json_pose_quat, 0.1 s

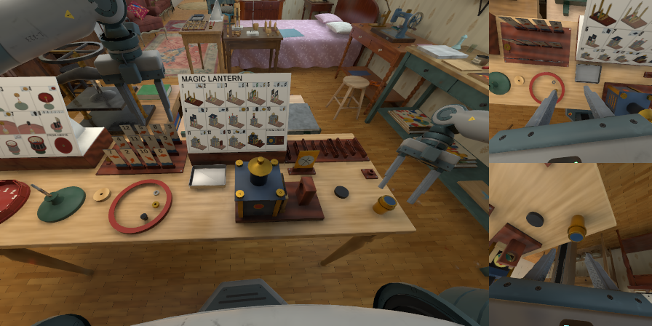R 395 -527 117, -48 48 -73, -70 -71 0, 75. L 584 217 312, 0 0 -100, 18 -98 0, 68. Base. Camera 132 -8 620, 65 -5 -76, -8 -100 0
{"right": {"position": [0.395, -0.527, 0.117], "rotation": [0.141, -0.861, 0.353, 0.337], "gripper": 0.075}, "left": {"position": [0.584, 0.217, 0.312], "rotation": [0.000, -0.996, -0.089, -0.002], "gripper": 0.068}, "base": [0.000, 0.000, 0.000]}

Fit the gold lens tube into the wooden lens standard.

{"right": {"position": [0.393, -0.540, 0.096], "rotation": [0.164, -0.834, 0.400, 0.343]}, "left": {"position": [0.585, 0.217, 0.312]}}
